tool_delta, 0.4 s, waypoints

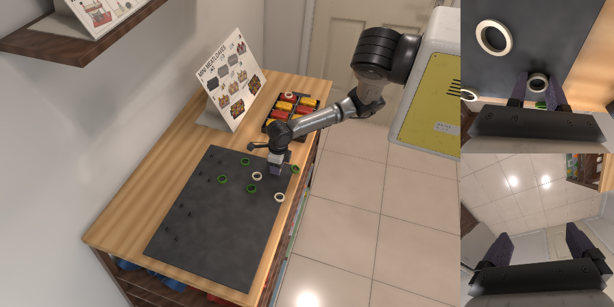R 801 473 1138, 0 100 0, -88 0 47, 94. L 129 969 864, 0 100 0, 39 0 92, 34. Base. Camera 992, -3 72 70, 100 5 0

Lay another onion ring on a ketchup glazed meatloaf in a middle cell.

R500500500 L500515454499501500497 B500500500
